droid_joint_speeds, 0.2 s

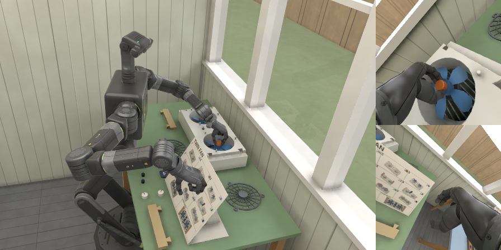R joints 88 111 -68 104 109 -74 -21, 290 -550 1148, 0 0 -100, 97 25 0, 47, tips 15 16 124, 24 77 126, 6 77 125, -10 40 66, -22 39 59. L joints 56 37 -73 108 28 -82 72, 483 123 897, 0 1 -100, -100 -7 0, 22, tips 15 -28 124, 24 -66 125, 6 -65 124, -10 -40 63, -21 -39 57. Torso joints 352. Base. Camera 228 -1436 2006, 4 84 -54, 100 0 6

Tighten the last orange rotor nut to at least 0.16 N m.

[0.00, 0.00, -0.01, -0.01, 0.00, 0.00, -0.01, 0.51, 0.000, 0.000, 0.000, 0.000, 0.000, 0.000, 0.000, 0.000, 0.000, 0.000, 0.000, 0.000, 0.000, 0.000, 0.000, 0.22, 0.45, -0.15, -0.16, 1.11, 1.46, -2.13, 0.92, -0.002, 0.005, 0.003, 0.000, 0.010, -0.001, 0.000, 0.007, -0.001, 0.000, -0.002, -0.009, 0.000, -0.005, -0.009, 0.000, 0.000, 0.000, 0.00]
